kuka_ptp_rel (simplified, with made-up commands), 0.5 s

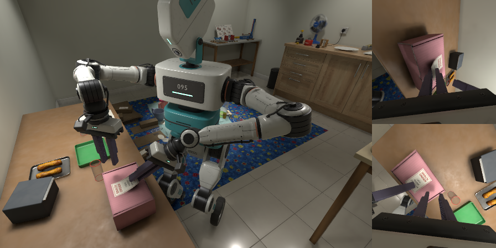R joints 107 22 -95 79 -75 94 45, 514 -100 153, 0 0 -100, 21 -98 0, 32. L joints 102 41 -112 116 -116 27 -38, 503 -6 97, 42 -65 -63, 56 -36 74, 10. Torso joints 278. Base. Camera 846 368 622, -76 -38 -53, -45 89 1

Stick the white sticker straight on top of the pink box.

L: PTP_REL {A1 4.66, A2 8.72, A3 -1.03, A4 8.02, A5 4.78, A6 1.45, A7 -4.41}
